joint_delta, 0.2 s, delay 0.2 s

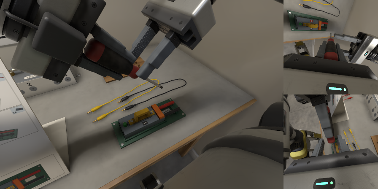R joints 131 76 -100 133 -41 65 151, 280 -131 248, 3 70 -71, 100 -6 -1, 44. L joints 98 21 -66 119 -77 65 -80, 282 -101 256, -4 -70 -71, -3 -71 71, 29. Torso joints 342. Base. Head -30 47. Camera 109 -40 374, 59 -34 -73, -50 -86 0

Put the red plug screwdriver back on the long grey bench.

R488490493513483474506460 L500500500500500500500471 B500500500 E500500
